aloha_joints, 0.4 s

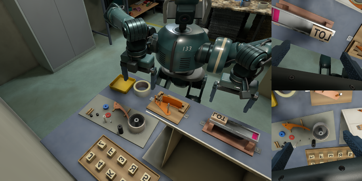R joints 138 7 -114 65 -41 97 -129, 461 -26 1089, 0 0 -100, 0 100 0, 110. L joints -12 126 32 113 129 -90 38, 352 301 1009, 0 0 -100, 0 -100 0, 110. Torso joints 245. Base. Camera 869 229 1513, -59 -40 -70, -49 87 -7
[-0.204, 2.206, 0.565, 1.980, 2.256, -1.570, 0.659, 1.00, 2.401, 0.116, -1.998, 1.133, -0.713, 1.699, -2.253, 1.00, 0.245, 0.000, 0.000, 0.000]

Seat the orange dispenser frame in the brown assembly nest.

[-0.204, 2.205, 0.565, 1.980, 2.255, -1.570, 0.659, 1.00, 2.402, 0.114, -2.002, 1.180, -0.698, 1.659, -2.166, 0.64, 0.245, 0.000, 0.000, 0.000]
